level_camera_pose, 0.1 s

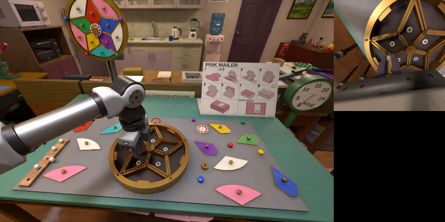R -95 376 296, -1 100 0, 22 0 98, 12. Base. Head 4 35. Camera 1342, 0 57 82, 100 0 0
R476594324499600500522500598012 B500500500 E500500

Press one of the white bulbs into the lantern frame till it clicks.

R488596325500600500522500598000
